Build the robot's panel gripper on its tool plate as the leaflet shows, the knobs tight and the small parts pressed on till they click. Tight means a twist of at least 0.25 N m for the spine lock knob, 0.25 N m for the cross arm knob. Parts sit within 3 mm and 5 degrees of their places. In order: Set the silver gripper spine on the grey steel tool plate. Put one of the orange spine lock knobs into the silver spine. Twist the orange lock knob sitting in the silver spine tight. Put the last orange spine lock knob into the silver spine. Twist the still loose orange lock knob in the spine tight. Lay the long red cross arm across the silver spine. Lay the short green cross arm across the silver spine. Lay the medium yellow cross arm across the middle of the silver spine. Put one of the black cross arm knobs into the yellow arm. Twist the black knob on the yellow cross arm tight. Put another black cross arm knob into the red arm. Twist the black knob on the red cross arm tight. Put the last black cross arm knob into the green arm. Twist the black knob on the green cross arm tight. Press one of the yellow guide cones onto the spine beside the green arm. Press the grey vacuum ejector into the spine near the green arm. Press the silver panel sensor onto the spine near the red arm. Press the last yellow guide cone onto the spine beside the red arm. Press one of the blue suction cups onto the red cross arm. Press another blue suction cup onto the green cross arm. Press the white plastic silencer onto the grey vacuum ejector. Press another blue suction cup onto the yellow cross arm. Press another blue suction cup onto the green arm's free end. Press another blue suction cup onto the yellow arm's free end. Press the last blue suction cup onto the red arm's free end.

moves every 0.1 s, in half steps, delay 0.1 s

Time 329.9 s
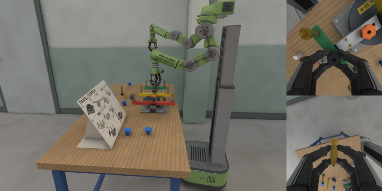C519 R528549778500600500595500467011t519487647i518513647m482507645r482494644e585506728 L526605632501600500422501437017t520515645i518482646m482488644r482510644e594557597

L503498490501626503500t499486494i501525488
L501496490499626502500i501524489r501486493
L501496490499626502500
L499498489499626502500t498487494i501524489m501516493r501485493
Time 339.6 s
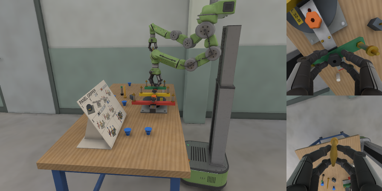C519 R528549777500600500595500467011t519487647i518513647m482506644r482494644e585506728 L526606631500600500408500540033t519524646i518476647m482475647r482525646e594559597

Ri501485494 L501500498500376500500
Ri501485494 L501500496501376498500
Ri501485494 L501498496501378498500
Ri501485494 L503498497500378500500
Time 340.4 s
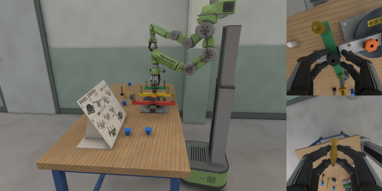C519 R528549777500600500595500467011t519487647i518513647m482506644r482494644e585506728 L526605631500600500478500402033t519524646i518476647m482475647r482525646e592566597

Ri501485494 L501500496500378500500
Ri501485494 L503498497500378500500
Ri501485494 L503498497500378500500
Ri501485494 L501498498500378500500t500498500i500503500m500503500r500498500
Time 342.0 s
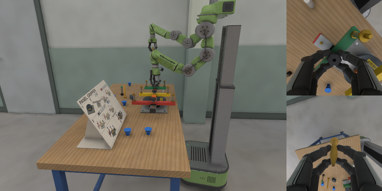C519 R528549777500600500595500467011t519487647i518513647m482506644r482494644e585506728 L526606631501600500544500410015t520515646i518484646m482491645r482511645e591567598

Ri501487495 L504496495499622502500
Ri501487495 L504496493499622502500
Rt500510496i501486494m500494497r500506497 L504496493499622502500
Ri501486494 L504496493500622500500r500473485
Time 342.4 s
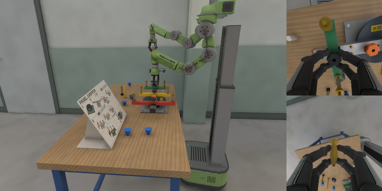C519 R528549778500600500595500467011t519487647i518513647m482507644r482494644e585506728 L526606631500600500460500408015t520515646i518484646m482490645r482511645e592564597

Ri501486494 L503496490499622502500
Ri501486494 L503496490499622502500
Ri501485494m500493497r500507497 L501496490499622502500
Ri501485494 L501496490501622503500
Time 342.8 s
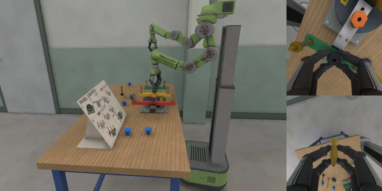C519 R528549778500600500595500467011t519487647i518513647m482507644r482494644e585506728 L526606632501600500404500470015t520515646i518484646m482490645r482512645e593561597

Ri501485494 L499496489501622503500
Ri501485494 L499496489501622503500
Ri501485494 L499496489499622502500i501536480m501527485
Ri501485494 L497496489499620502500
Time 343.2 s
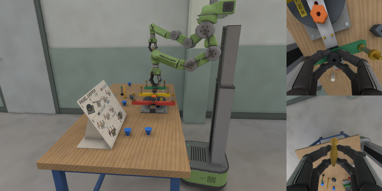C519 R528549778500600500595500467011t519487647i518513647m482506644r482495644e585506728 L526606632500600500416500554015t520515646i518484646m482490645r482512645e594557596

Ri501485494 L497496491500610500500
Ri501485494 L497496491502594501500
Ri501485494 L496496492502574501500
Ri501485494 L496496492501558503500i501536480m501526485r501472484
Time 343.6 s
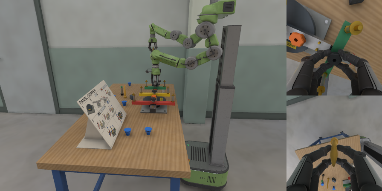C519 R528549777500600500595500467011t519487647i518513647m482506644r482495644e585506728 L527606631500600500484500599015t520516646i518485646m482491645r482512645e595553596

Ri501485494 L496496492499534502500
Ri501485494 L495496494
Ri501485494
Ri501485494 Li501536479m501526485r501471483
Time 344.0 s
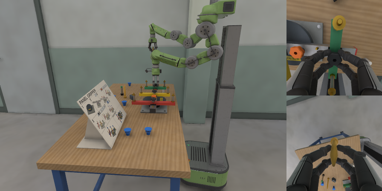C519 R528549777500600500595500467011t519487647i518513647m482506644r482495644e585506728 L527606631500600500505500600015t520516646i518485646m482491645r482512645e595553596

Ri501485494 L495496494500502500500i501536479m501526485r501471483
Ri501485494 L495496494500524500500i501536479m501526485r501471483
Ri501485494 L495496494500548500500i501536479m501526485r501471484
Ri501485494 L495496494500562500500i501536479m501526485r501471483
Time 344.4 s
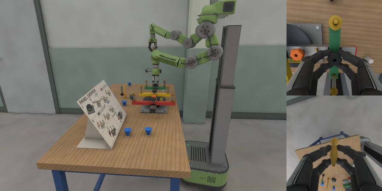C519 R528549777500600500595500467011t519487647i518513647m482506644r482495644e585506728 L527606631500600500522500598015t520516646i518485646m482491645r482512645e595552596

Ri501485494 L495496494501566503500i501536479m501526485r501471483
Ri501485494 L495496494501572503500i501536479m501526485r501471483
Ri501485494 L497496497500578500500i501536479m501525485r501471483
Ri501485494 L497496497500572500500i501536479m501525486r501471484
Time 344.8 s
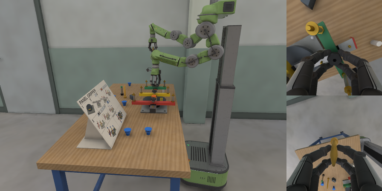C519 R528549777500600500595500467011t519487647i518513647m482506644r482495644e585506728 L526606631500600500561500579015t520516646i518485646m482491645r482512645e595551596

Ri501485494 L497496497500558500500i501536479m502525486r502471484
Ri501485494 L499496497500534500500i502536479m502525486r502471484
Ri501485494 L499496497i502536479m502525486r502471484
Ri501485494 Li502536479m502525486r502472484
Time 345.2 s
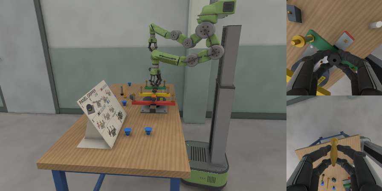C519 R528549777500600500595500467011t519487647i518513647m482506644r482495644e585506728 L526606631500600500584500554015t520516646i518485646m482491645r482512645e595549596

Ri501485494 Lt498476488i502536479m502525486r502472484
Ri501485494 Lt499481492i501528486m501519490r501478489
Ri501485494 Lt499493498i501510496m501507497r501492497
Ri501485494 Lt500501500i500499500m500499500r500501500
Ri501485494 L499496497500496500500t500501500m500499500
Ri501485494 L499496497500486500500t500501500i500499500m500499500r500501500
Ri501485494 L499498497499452502500t500501500i500498500m500498500r500501500
Ri501485494 L501498498499414502500t499505499i500494500m500492500r500506500
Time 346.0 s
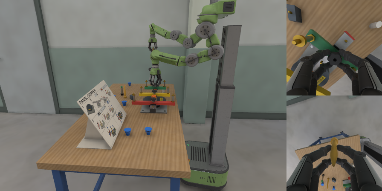C519 R528549777500600500595500467011t519487647i518513647m482506644r482495644e585506728 L526606631501600500583499556021t520519647i518482647m482489646r482515646e595549596

Ri501485494 L500498500500392500500t499506499i500492499m500486500r500510500
Ri501485494 L500498500500388500500t498506499i500494500m500486500r500511500
Ri501485494 L499498497500388500500t499502500i500497500m500492501
Ri501485494 L503498497500390500500t500499501m500498501r500502501
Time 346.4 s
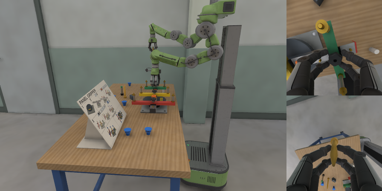C519 R528549777500600500595500467011t519487647i518513647m482506644r482495644e585506728 L526606631500600500530500596034t519526646i518476646m482478646r482523646e595552596

Ri501485494 L503498497500392500500
Ri501485494 L503500497500392500500i500503500m500502500
Ri501485494 L501500496500390500500t500494500i500508500m500507500r500493500
Ri501485494 L501498498500396500500t500488500i500512500m500512500r500488500
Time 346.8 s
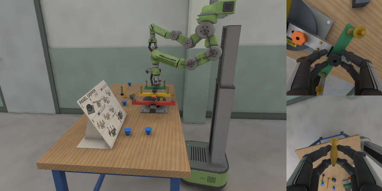C519 R528549777500600500595500467011t519487647i518513647m482506644r482495644e585506728 L526606631500600500454500589034t519525647i518475647m482475647r482525647e595556596

Ri501485494 L501498498500420500500t500490500i500508500m500509500r500490500
Ri501485494 L501498498500456500500t500494497i500509496m500509496r500490496
Ri501485494 L501500496500510500500t500489494i500518491m500520490r500480490
Ri501485494 L501500496500558500500t500483490i500527485m500529484r500472484
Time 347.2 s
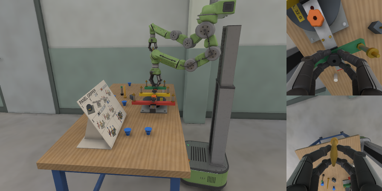C519 R528549777500600500595500467011t519487647i518513647m482506644r482495644e585506728 L526606631500600500414500551014t519515647i518485646m482482647r482518647e594558597

Ri501485494 L501496496500582500500t499481490i500529484m500530483r500468482
Ri501485494 L501496496500588500500t499481490i500529483m500532483r500466481
Ri501485494 L501494496502588501500m500531482r500465480
Ri501485494 L501494496502588501500t499482490
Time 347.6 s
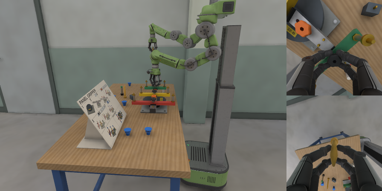C519 R528549777500600500595500467011t519487647i518513647m482506644r482495644e585506728 L526606631500600500447500585007t519512644i518489644m482485645r482517645e594556596

Ri501485494 L501494496499576502500
Ri501485494 L502494494499560502500
Ri501485494 L502494494500536500500
Ri501485494
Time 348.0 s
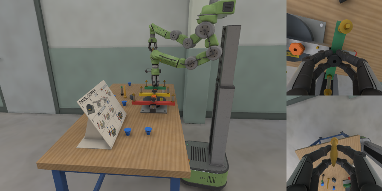C519 R528549778500600500595500467011t519487647i518513647m482506644r482495644e585506728 L526606631500600500496500600007t520512644i518489644m482486644r482517645e595554596

Ri501485494
Ri501485494
Ri501485494 L504494495499508502500
Ri501485494 L504494495501530503500m500530483r500464479
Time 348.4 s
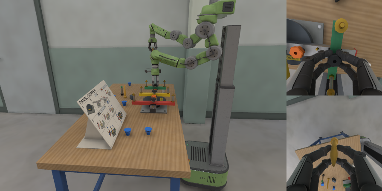C519 R528549778500600500595500467011t519487647i518513647m482506644r482495644e585506728 L526606631501600500502500600006t520511644i518489644m482486644r482517645e594554596

Ri501485494 L502494494502556501500
Ri501485494 L502494494500576500500
Ri501485494 L501494496499584502500i500529483m500529483r500467481
Ri501485494 L501494498499576502500
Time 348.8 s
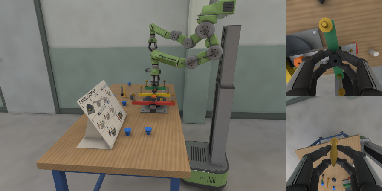C519 R528549777500600500595500467011t519487647i518513647m482506644r482495644e585506728 L526606630500600500546500589006t522511643i518488644m482491643r482516645e595552596

Ri501485494 L503494499500562500500
Ri501485494 L503494499500538500500
Ri501485494
Ri501485494
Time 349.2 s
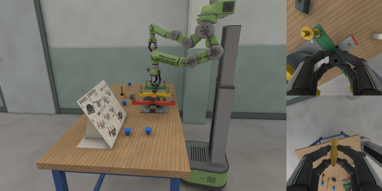C519 R528549777500600500595500467011t519487647i518513647m482506644r482495644e585506728 L526607630500600500568500573005t523509643i518488644m482493643r482516645e595551596

Ri501485494
Ri501485494 Li500529483m500523485
Ri501485494 Lt496491494i500520489m500514491r500476488
Ri501485494 Lt496504501i500502499m500496500r500494498
Ri501485494 Lt496515503i500488502m500483503r500508501
Ri501485494 Lt496518504i500486503m500481504r500510502
Ri501485494 Lt497518503i500485503m500483503r500510501
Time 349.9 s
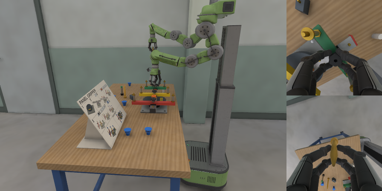C519 R528549777500600500595500467011t519487647i518513647m482506644r482495644e585506728 L526606631500600500569500573011t522512644i518486644m482487644r482519646e595550596

Ri501485494 Lt497509501i500493501m500492501
Ri501485494 L501500496t499501500i500498500m500498500r500502500
Ri501485494 Lt499497500i500501500m500501500r500499500
Ri501485494 Lt500497500i500501500m500502500
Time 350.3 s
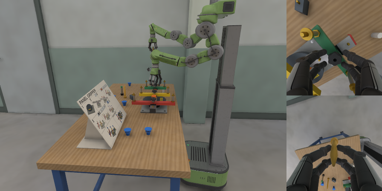C519 R528549777500600500595500467011t519487647i518513647m482506644r482495644e585506728 L526606631500600500570500572039t518528647i518473647m482472647r482528647e595550596

Ri501485494
Ri501485494
Ri501485494
Ri501485494
Ri501485494
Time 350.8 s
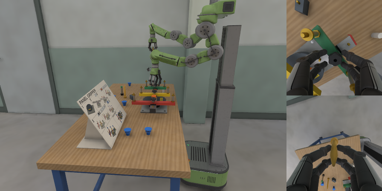C519 R528549777500600500595500467011t519487647i518513647m482506644r482495644e585506728 L526606631500600500570500572036t518526647i518474647m482474647r482526647e595550596

R502500488500498500500i501485494 L503492497
R501502475500496500500i501485494e499522489 L503480499
R503510449500490500500i501485494 L499462496502496501500
R502518419502484501500i501485494 L499442491502490501500
R501524389500478500500i501485494 L495428477500472500500t500505500i500495500m500494500r500505500e487482502
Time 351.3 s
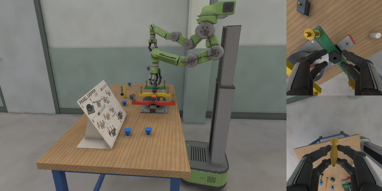C519 R528551771500600500596500472011t519487647i518513647m482506644r482495644e587512722 L526600631500600500568500573036t518526647i518474647m482474647r482526647e595548596

R499530370501474498500i501485494e511520459 L489430463501448498500t500506500i500494500r500506500e481490500
R500534360499472497500i501485494 L481438452500426500500
R498534359500472500500i501485494 L477448447500414500500
R500534360498472499500i501485494 L477460447499410497500
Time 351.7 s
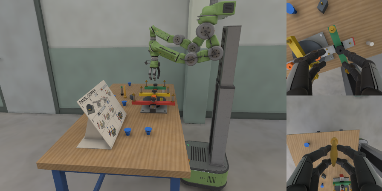C519 R528556749500600501599500487011t519487647i518513647m482506644r482495644e591517711 L523588625499600501541500591047t518531647i518469647m482469647r482531647e593546595

R502532360499472497500i501485494 L475466446499410497500
R502530360499472497500i501485494 L475470446498410499500
R504528361498470499500i501485494 L477472445500410500500
R504526359498470499500i501485494 L476470444500410500500
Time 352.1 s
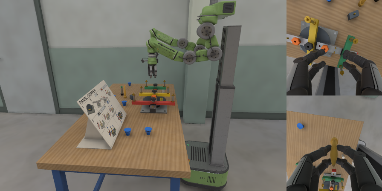C519 R527563717500600501600500510011t519487647i518513647m482506644r482495644e599526693 L517580612500600500470500595048t518532647i518468647m482468647r482532647e587543593

R508526360498472499500i501485494 L470468442498412499500
R508526360498472499500i501485494 L466466441498412499500
R508526360498472499500i501485494 L464466441500412500500
R508526360498470499500i501485494 L463466438499412502500
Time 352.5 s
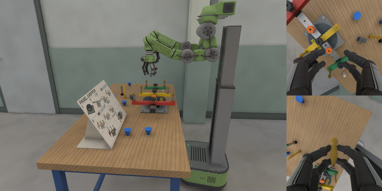C519 R528568692499600501596500527011t519487647i518513647m482506644r482495644e602531686 L511575602500600500424500565048t518532647i518468647m482468647r482532647e583540591

R509528363498470499500i501485494 L461466437497412501500
R509532363498470499500i501485494 L462468440498418499500
R510538367498470499500i501485494 L467472446500428500500
R509544377498472499500i501485494 L471478458499442502500
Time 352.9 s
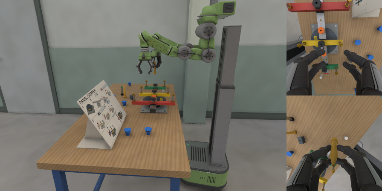C519 R530575660500600501587500549011t519487647i518513647m482506644r482495644e602536674 L502567588501600500400501503048t518532647i518468647m482468647r482532647e573532587

R507550397498476499500i501485494 L482486471499462502500
R507556425497482501500i501485494 L492490485497478501500
R506558456497490501500i501485494
R503548482497496501500i501485494
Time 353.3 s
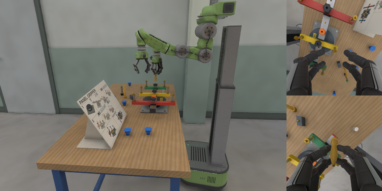C519 R531586641500600501578499562011t519487647i518513647m482506644r482495644e601543667 L498565582500600500403500477048t518532647i518468647m482468647r482532647e570530585

R503534497i501485494
R501518503i501485494
Ri501485494
R502500501i501485494
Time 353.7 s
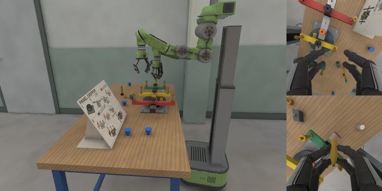C519 R531593640500600500578500563011t519487647i518513647m482506644r482495644e601546667 L498565582500600499403500477048t518532647i518468647m482468647r482532647e570530585

Ri501485494
Ri501485494
Ri501485494
Ri501485494
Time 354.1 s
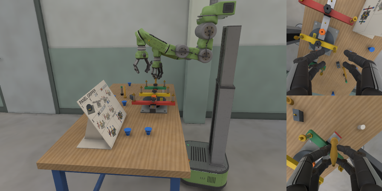C519 R531593639500600500578500563011t519487647i518513647m482506644r482495644e601547667 L498565582500600499403500478048t518532647i518468647m482468647r482532647e570530585

R502498507i501485494 L505496506
Ri501485494 L506496506
Ri501485494 L505498506
Ri501485494
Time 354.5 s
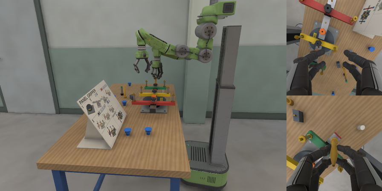C519 R531593640500600500578500563011t519487647i518513647m482506644r482495644e601547668 L499565582500600499403500478048t518532647i518468647m482468647r482532647e571530585

Ri501485494
Ri501485494
R503502503i501485494 L504498501
R505506506i501485494
R505510506i501485494
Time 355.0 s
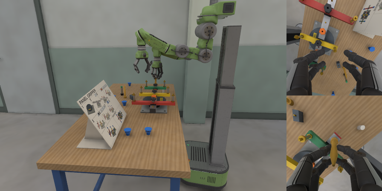C519 R531593640500600500578500563011t519487647i518513647m482506644r482495644e601547668 L498565583500600499403500478048t518532647i518468647m482468647r482532647e571530586

R505510504i501485494
R504510501i501485494
R502510501i501485494
R502510501i501485494
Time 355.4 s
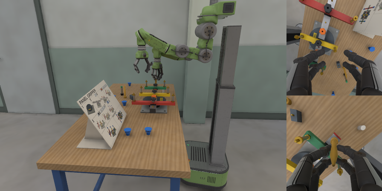C519 R531596641500600500578500563011t519487647i518513647m482506644r482495644e602548668 L498565583500600499403500478048t518532647i518468647m482468647r482532647e571530585

R504510501i501485494
R504510501i501485494
R503510503i501485494
R503512503i501485494
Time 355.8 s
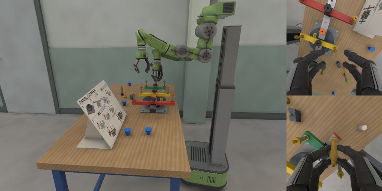C519 R531598640500600500578500563011t519487647i518513647m482506644r482495644e602549668 L498565583500600499403500478048t518532647i518468647m482468647r482532647e571530586

R504514501i501485494
R504516499t499510496i501485494
Rt499511496i501484494m500492497
Ri501484493r500508496
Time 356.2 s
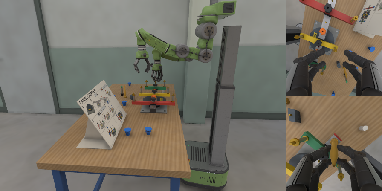C519 R531599641499600500578500563010t518487647i518513646m482506644r482495644e602550668 L499565583500600499403500478048t518532647i518468647m482468647r482532647e571530586

Ri501484493m500492496
Ri501484494
Rt500507498i501489497m500495498r500505498 L501500503
R504502501t500501500i500497500m500499500r500501500 L501506509502496501500
R503498503t500499500i500501500m500501500r500499500 L500516521502488501500
Rt500499500m500501500r500498500e497496501 L499532537502478501500e498524512
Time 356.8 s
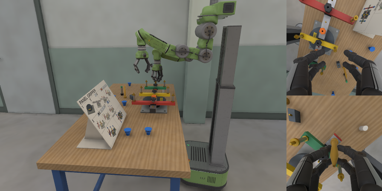C519 R531599641499600501578500563011t518487647i518514647m482507644r482494644e602550668 L498565583500600500403500477048t518532647i518468647m482468647r482532647e571531586

R504494501t500498500i500502500m500502500r500498500 L497548556500470500500
R504480501t500498500i500502500m500503500r500497500 L497560570500462500500e500538525
R503460503t500493500i500507500m500509501r500491501 L496566579500458500500e500536527
R503434503t500491499i500509499m500513501r500486501 L496562572502460501500e498534527
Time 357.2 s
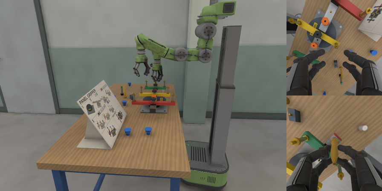C519 R531598641500600500578500563016t518485647i518516647m482509645r482492645e602549668 L497575593500600500409500458048t518532647i518468647m482468647r482532647e570537589

R503414503i500506499m500512501 L496550560501468503500
R503410505500502500500i500503500m500509501r500491501 L498534539499478502500
R505424518500504500500r500495501 L501518523499486502500
R507442546501510498500t500498500i500502501m500504501r500495501 L503506511
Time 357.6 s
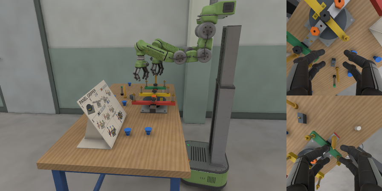C519 R531581642499600500578501562032t518476646i518524646m482522646r482478646e601538668 L496586606500600500422500437048t518532647i518468647m482468647r482532647e570544594

R509458578501518498500i500502500 L503500503502498501500
R512474609501524498500
R514486628500528500500e519504546 Le496498499
R514498636500530500500m500501500e517512545 L503498503
